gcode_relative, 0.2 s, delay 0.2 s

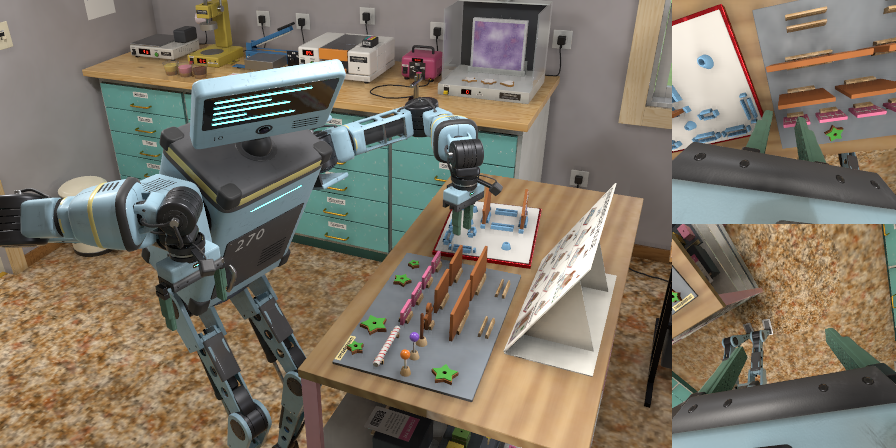R 328 -375 261, 0 0 -100, 0 -100 0, 110. L 450 378 137, 0 0 -100, -10 -99 0, 32. Base. Camera 1237 -962 1012, -59 64 -49, 75 66 -4

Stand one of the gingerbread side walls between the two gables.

T2 G91 G1 X8.5 Y-32.0 Z-3.3 A-0.3 B-0.2 C-14.1 S32.5
